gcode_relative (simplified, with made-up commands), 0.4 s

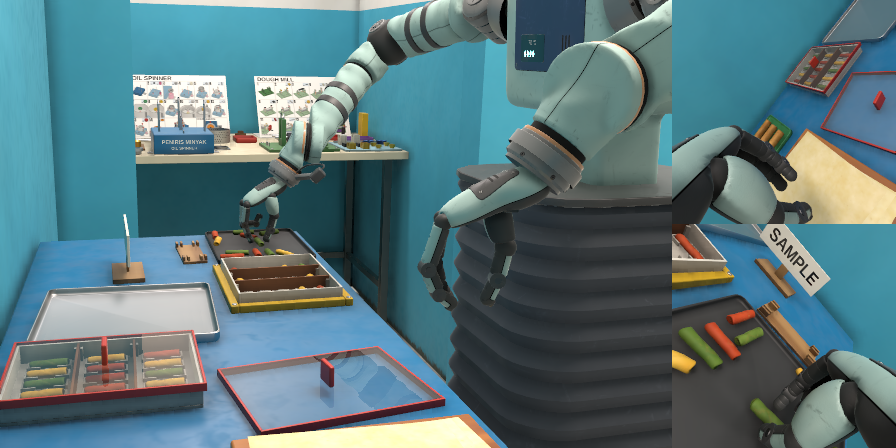R 426 -401 819, 0 0 -100, 100 6 0, 8, tips 12 25 104, 13 54 105, 5 37 62. L 387 429 964, 0 0 -100, -98 17 0, 22, tips 13 -22 105, 17 -56 106, 3 -57 105. Base. Camera 673 1021 1166, -26 -94 -22, -96 26 2

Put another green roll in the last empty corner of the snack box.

T1 G91 G1 X0.0 Y0.5 Z-1.8 A0.0 B-0.1 C0.4 S4.6
T1 M100 (thumb) -0.2 4.0 -0.2
T1 M100 (index) 0.9 -4.1 0.0
T2 G91 G1 X0.0 Y0.0 Z0.0 A0.0 B0.0 C0.0 S22.2
